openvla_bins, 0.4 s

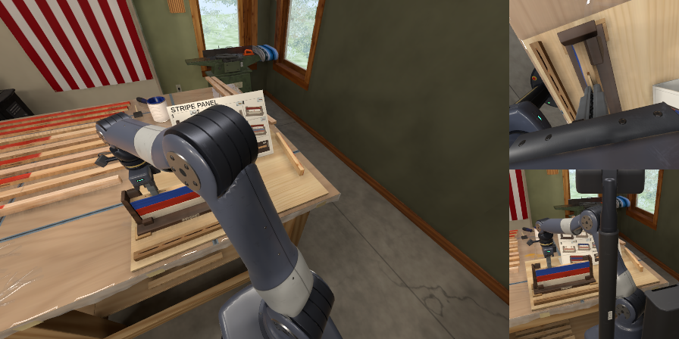R -319 67 606, 0 71 70, -41 -64 65, 3. Base. Camera 628, 0 -71 -70

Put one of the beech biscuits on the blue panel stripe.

128 126 126 128 128 128 31 128 128 128
